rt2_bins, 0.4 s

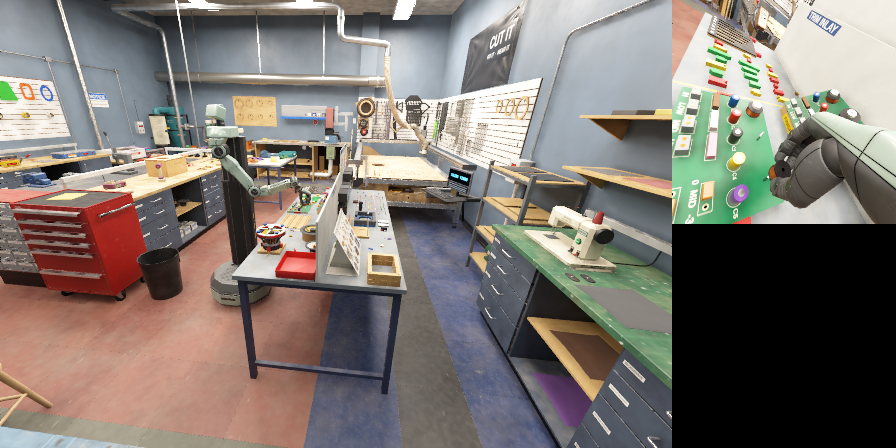R -167 621 939, -1 1 -100, -79 62 2, 22, tips 19 35 148, 31 76 150, 8 76 149, -14 51 68. Base. Camera 2148 1198 1710, -92 -11 -38, -13 99 3

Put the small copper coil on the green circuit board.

0 126 130 122 128 128 128 239 128 128 128 128 128 128 128 128 128 128 128 128 128 128 128
